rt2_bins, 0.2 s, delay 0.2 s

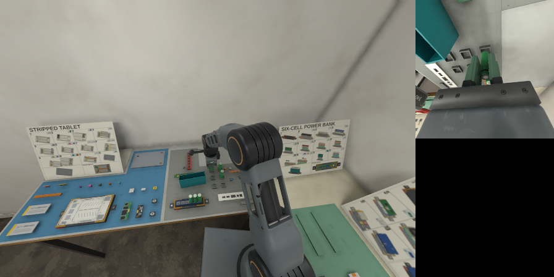R 486 194 889, 0 0 -100, 98 20 0, 17. Base. Camera 23 173 1530, 72 6 -69, 8 -100 0

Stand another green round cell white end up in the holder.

0 105 141 155 128 128 128 255 128 128 128
